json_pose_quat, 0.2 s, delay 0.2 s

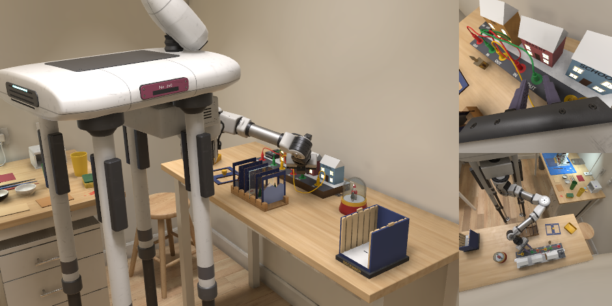R 765 34 70, 59 45 -67, 60 -80 -1, 30. Base. Camera -664 -1158 787, 63 71 -33, 74 -67 -3
{"arm": {"position": [0.765, 0.034, 0.070], "rotation": [0.133, -0.867, -0.290, -0.383], "gripper": 0.030}, "base": [0.000, 0.000, 0.000]}

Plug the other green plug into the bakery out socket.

{"arm": {"position": [0.748, 0.040, 0.131], "rotation": [0.119, -0.906, -0.180, -0.364]}}
